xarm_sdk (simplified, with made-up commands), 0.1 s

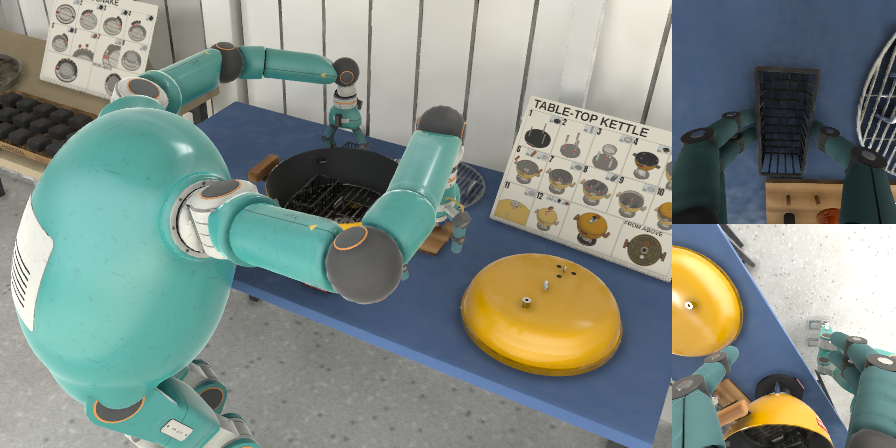R 370 -366 254, -1 1 -100, -100 -3 1, 101, tips 0 -60 145, 12 58 147, -12 58 147. L 626 333 35, 1 0 -100, 48 -88 1, 54, tips 0 36 146, 12 -35 147, -12 -35 147. Base. Camera -243 -1122 987, 41 71 -57, 86 -50 -1
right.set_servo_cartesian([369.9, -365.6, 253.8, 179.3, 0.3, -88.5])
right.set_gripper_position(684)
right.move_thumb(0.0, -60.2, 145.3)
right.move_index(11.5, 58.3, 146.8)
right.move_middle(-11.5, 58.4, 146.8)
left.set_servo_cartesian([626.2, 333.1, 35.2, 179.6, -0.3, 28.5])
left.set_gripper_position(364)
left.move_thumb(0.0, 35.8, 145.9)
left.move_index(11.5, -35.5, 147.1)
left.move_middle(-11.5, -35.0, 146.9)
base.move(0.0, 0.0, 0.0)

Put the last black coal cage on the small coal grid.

right.set_servo_cartesian([369.9, -365.3, 253.8, 179.3, 0.3, -88.5])
right.set_gripper_position(687)
right.move_thumb(0.0, -60.2, 145.2)
right.move_index(11.5, 59.1, 146.8)
right.move_middle(-11.5, 59.3, 146.8)
left.set_servo_cartesian([626.2, 333.0, 35.4, 179.6, -0.3, 28.5])
left.set_gripper_position(249)
left.move_thumb(0.0, 25.1, 143.9)
left.move_index(11.5, -28.2, 146.1)
left.move_middle(-11.5, -26.7, 145.9)
base.move(0.1, 0.1, 0.0)
